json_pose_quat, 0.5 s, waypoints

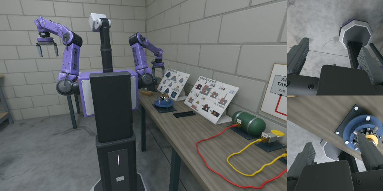R 392 -480 271, 0 0 -100, -71 -70 0, 83. L 415 395 484, 0 0 -100, 0 -100 0, 94. Base. Camera -856 53 556, 90 -28 -34, -30 -95 -1
{"right": {"position": [0.392, -0.480, 0.271], "rotation": [0.001, 0.922, -0.387, 0.000], "gripper": 0.083}, "left": {"position": [0.415, 0.395, 0.484], "rotation": [0.000, -1.000, 0.000, -0.001], "gripper": 0.094}, "base": [0.000, 0.000, 0.000]}

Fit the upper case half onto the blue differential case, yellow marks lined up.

{"right": {"position": [0.393, -0.480, 0.271], "rotation": [-0.001, 0.920, -0.392, -0.002]}, "left": {"position": [0.416, 0.395, 0.484], "rotation": [0.000, -1.000, 0.000, 0.000]}, "base": [0.131, 0.000, -0.002]}
